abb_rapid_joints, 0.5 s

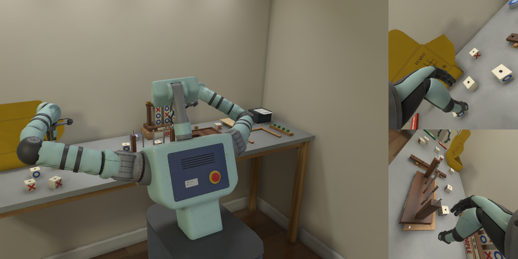R joints 86 72 -33 102 127 -96 26, 574 -194 959, 0 1 -100, 59 81 0, 51, tips 13 7 105, 18 71 106, 4 72 105. L joints 92 106 -59 104 113 -76 51, 571 421 947, -1 -1 -100, -100 -6 1, 52, tips 13 -8 105, 18 -71 105, 4 -72 105. Torso joints 93. Base. Camera -930 544 1526, 82 -46 -34, -48 -88 2
T_ROB_R: MoveAbsJ [86.1,72.1,-32.8,101.6,127.1,-95.9,25.8], vmax, fine, tool0;
T_ROB_R: g_MoveTo 51.5;
T_ROB_R: Set_thumb [12.8,7.4,104.7];
T_ROB_R: Set_index [17.7,71.2,105.6];
T_ROB_R: Set_middle [3.5,71.8,105.3];
T_ROB_L: MoveAbsJ [92.3,106.2,-59.2,103.7,112.5,-76.1,51.2], vmax, fine, tool0;
T_ROB_L: g_MoveTo 51.5;
T_ROB_L: Set_thumb [12.9,-7.6,104.6];
T_ROB_L: Set_index [17.7,-71.3,105.3];
T_ROB_L: Set_middle [3.6,-72.2,105.3];
Set_torso [93.0];
Set_base [0.0,0.0,0.0];

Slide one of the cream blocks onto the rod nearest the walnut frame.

T_ROB_R: MoveAbsJ [88.4,57.7,-34.8,85.6,132.5,-103.1,3.3], vmax, fine, tool0;
T_ROB_R: g_MoveTo 51.8;
T_ROB_R: Set_thumb [12.9,7.0,104.7];
T_ROB_R: Set_index [17.7,71.1,105.6];
T_ROB_R: Set_middle [3.5,72.0,105.3];
T_ROB_L: MoveAbsJ [82.3,105.1,-63.6,90.6,111.3,-59.3,32.2], vmax, fine, tool0;
T_ROB_L: g_MoveTo 51.9;
T_ROB_L: Set_thumb [13.0,-7.2,104.6];
T_ROB_L: Set_index [17.7,-71.4,105.4];
T_ROB_L: Set_middle [3.5,-72.1,105.3];
Set_base [0.0,0.1,0.0];
